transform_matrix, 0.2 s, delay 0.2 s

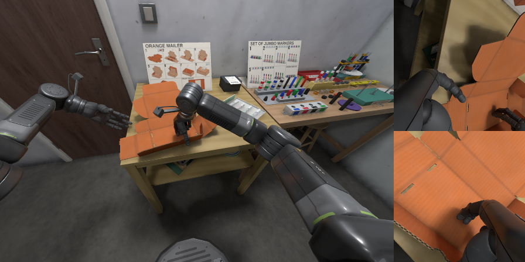R 543 -52 831, -30 -8 -95, 92 25 -31, 81, tips 15 -2 124, 24 95 125, 7 94 125, -10 40 66, -21 39 60. L 652 187 892, -35 -91 -21, -59 4 81, 96, tips 15 36 106, 21 -65 126, 4 -122 122, -16 -130 111, -36 -120 89. Base. Head -12 36. Camera 157 -17 1267, 68 -17 -71, -21 -98 3
right matrix: -0.264 0.917 -0.300 0.543 0.965 0.253 -0.075 -0.052 0.007 -0.309 -0.951 0.831; gripper: 0.081; thumb: 0.015 -0.002 0.124; index: 0.024 0.095 0.125; middle: 0.007 0.094 0.125; ring: -0.010 0.040 0.066; little: -0.021 0.039 0.060
left matrix: 0.728 -0.588 -0.352 0.652 -0.408 0.041 -0.912 0.187 0.550 0.808 -0.210 0.892; gripper: 0.096; thumb: 0.015 0.036 0.106; index: 0.021 -0.065 0.126; middle: 0.004 -0.122 0.122; ring: -0.016 -0.130 0.111; little: -0.036 -0.120 0.089
base: 0.000 0.000 0.000
head: -0.213 0.637

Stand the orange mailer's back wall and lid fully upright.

right matrix: -0.267 0.890 -0.369 0.535 0.964 0.249 -0.096 -0.055 0.006 -0.381 -0.925 0.808; gripper: 0.080; thumb: 0.014 0.001 0.125; index: 0.027 0.094 0.126; middle: 0.007 0.099 0.127; little: -0.021 0.039 0.059
left matrix: 0.745 -0.574 -0.339 0.665 -0.405 0.014 -0.914 0.128 0.530 0.819 -0.222 0.888; middle: 0.004 -0.121 0.123
head: -0.211 0.637
